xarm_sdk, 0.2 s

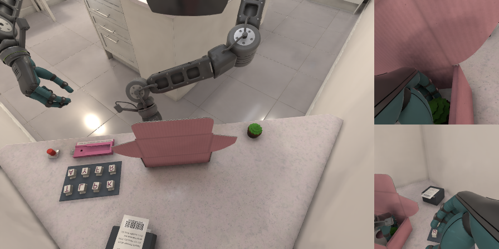R 501 -351 252, -9 61 -78, 99 14 0, 30, tips 15 24 124, 24 69 125, 7 69 125, -10 40 66. L 560 -93 50, 4 -5 -100, -78 -62 0, 47, tips 15 -15 124, 23 -76 126, 7 -77 125, -10 -41 61. Base. Camera 870 33 666, -55 -2 -83, -4 100 0
right.set_servo_cartesian([500.5, -350.7, 251.9, 179.9, -38.3, 98.4])
right.set_gripper_position(265)
right.move_thumb(15.3, 24.5, 124.3)
right.move_index(23.6, 69.5, 125.5)
right.move_middle(6.6, 69.3, 125.2)
right.move_ring(-9.9, 40.0, 65.7)
left.set_servo_cartesian([560.0, -92.7, 50.1, -180.0, -3.5, -51.5])
left.set_gripper_position(417)
left.move_thumb(14.9, -14.5, 123.9)
left.move_index(23.4, -76.4, 125.7)
left.move_middle(6.6, -76.8, 125.4)
left.move_ring(-9.9, -41.3, 60.8)
base.move(0.0, 0.0, 0.0)

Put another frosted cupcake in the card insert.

right.set_servo_cartesian([500.6, -350.7, 252.3, 179.9, -38.3, 98.4])
right.set_gripper_position(268)
right.move_thumb(15.3, 24.6, 124.3)
right.move_middle(6.6, 70.1, 125.1)
right.move_ring(-9.9, 40.1, 65.4)
left.set_servo_cartesian([560.1, -92.7, 43.1, -179.9, -3.6, -51.5])
left.set_gripper_position(284)
left.move_thumb(14.9, -18.2, 123.6)
left.move_index(23.3, -74.5, 125.6)
left.move_middle(6.5, -75.0, 125.6)
left.move_ring(-9.8, -41.3, 61.3)
